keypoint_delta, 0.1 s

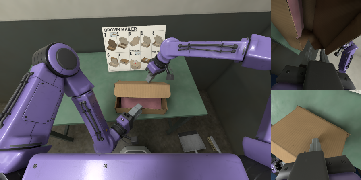R 73 505 378, -31 95 -3, 78 27 57, 0. L 17 533 217, 64 14 76, -2 -98 20, 30. Base. Head 0 58. Camera 1513, 0 85 52, 100 0 0

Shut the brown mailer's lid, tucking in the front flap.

R500500500500500499500500499 L500468501492465499490467519 B500500500
